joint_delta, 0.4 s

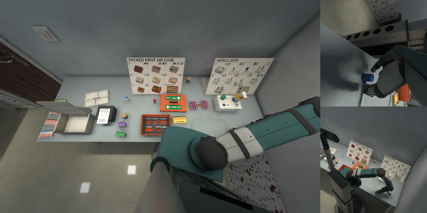R joints 53 60 96 71 136, 282 -268 23, 16 49 -86, -95 32 0, 22, tips 15 21 124, 15 72 125, 6 43 75. Torso joints 694. Base. Camera -3 190 822, 38 12 -92, 29 -96 0

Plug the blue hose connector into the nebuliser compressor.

R500500500500500491t500507500i500493500m500500500 B500500500
